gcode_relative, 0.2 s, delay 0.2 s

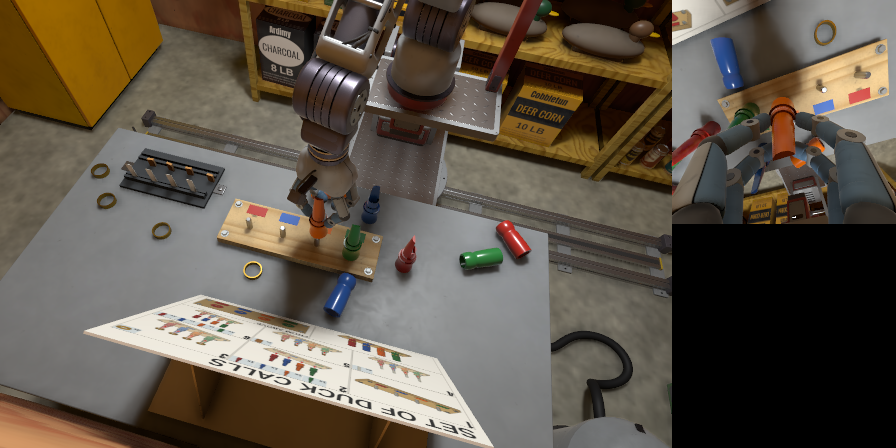R 790 -114 980, 0 0 -100, -30 -96 0, 25, tips 18 -21 146, 18 20 147, -18 14 144, -18 -12 144. Camera 1188 -26 1583, -52 -8 -85, -26 96 6

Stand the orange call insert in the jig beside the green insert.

G91 G1 X-0.3 Y-0.3 Z-0.5 A-0.1 B-0.2 C-0.2 S9.7
